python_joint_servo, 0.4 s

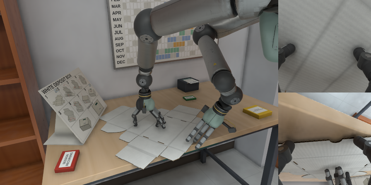R joints 70 -9 -133 110 -78 -55 131, 315 -12 20, 46 1 -89, 0 100 1, 92, tips 0 -57 144, 23 101 130, 0 53 146, -23 101 130. L joints 81 1 -128 59 -52 10 3, 574 47 20, 1 -1 -100, 88 48 0, 92, tips 0 56 146, 23 -88 140, 0 -54 146, -23 -89 139. Torso joints 854. Base. Camera 46 733 511, 60 -72 -35, -78 -62 -6
right.servo_j([1.219, -0.150, -2.320, 1.914, -1.368, -0.958, 2.286])
right.gripper.move(0.092)
right.move_thumb(0.000, -0.057, 0.144)
right.move_index(0.023, 0.101, 0.130)
right.move_middle(0.000, 0.053, 0.146)
right.move_ring(-0.023, 0.101, 0.130)
left.servo_j([1.408, 0.020, -2.232, 1.032, -0.899, 0.169, 0.058])
left.gripper.move(0.092)
left.move_thumb(0.000, 0.056, 0.146)
left.move_index(0.023, -0.088, 0.140)
left.move_middle(0.000, -0.054, 0.146)
left.move_ring(-0.023, -0.089, 0.139)
torso.move(0.854)
base.move(0.000, 0.000, 0.000)

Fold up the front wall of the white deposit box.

right.servo_j([1.272, -0.223, -2.351, 1.952, -1.442, -0.938, 2.447])
right.gripper.move(0.086)
right.move_thumb(0.000, -0.052, 0.145)
right.move_index(0.023, 0.102, 0.129)
right.move_middle(0.000, 0.052, 0.147)
right.move_ring(-0.023, 0.102, 0.129)
left.servo_j([1.385, 0.011, -2.245, 1.021, -0.885, 0.140, 0.065])
left.gripper.move(0.095)
left.move_thumb(0.000, 0.058, 0.145)
left.move_index(0.023, -0.095, 0.135)
left.move_middle(0.000, -0.055, 0.147)
left.move_ring(-0.023, -0.094, 0.136)
torso.move(0.855)
